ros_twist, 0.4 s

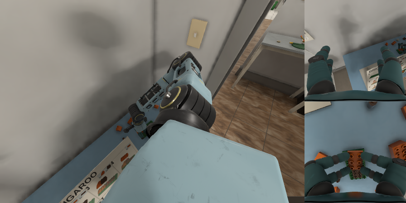R 276 -334 37, -1 -1 -100, 86 -51 0, 20, tips 19 -18 108, 19 18 108, -19 18 108, -19 -18 108. L 423 237 438, 63 -52 -58, -63 -78 1, 112, tips 19 66 131, 19 -66 131, -19 -66 131, -19 66 131. Base. Head -67 50. Camera 82 -71 713, 25 -59 -76, -92 -39 0

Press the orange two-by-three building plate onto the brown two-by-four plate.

right_twist: {linear: {x: -0.012, y: -0.010, z: -0.034}, angular: {x: 0.01, y: -0.01, z: 0.18}}
right_gripper: {position: 0.005}
right_thumb: {thumb_x: 0.000, thumb_y: 0.000, thumb_z: 0.000}
right_index: {index_x: 0.000, index_y: 0.000, index_z: 0.000}
right_middle: {middle_x: 0.000, middle_y: 0.000, middle_z: 0.000}
right_ring: {ring_x: 0.000, ring_y: 0.000, ring_z: 0.000}
left_twist: {linear: {x: 0.000, y: 0.000, z: 0.000}, angular: {x: 0.00, y: 0.00, z: 0.00}}
left_gripper: {position: 0.112}
left_thumb: {thumb_x: 0.000, thumb_y: 0.000, thumb_z: 0.000}
left_index: {index_x: 0.000, index_y: 0.000, index_z: 0.000}
left_middle: {middle_x: 0.000, middle_y: 0.000, middle_z: 0.000}
left_ring: {ring_x: 0.000, ring_y: 0.000, ring_z: 0.000}
cmd_vel: {linear: {x: 0.000, y: 0.000}, angular: {z: 0.000}}
head: {pan: 0.00, tilt: 0.00}
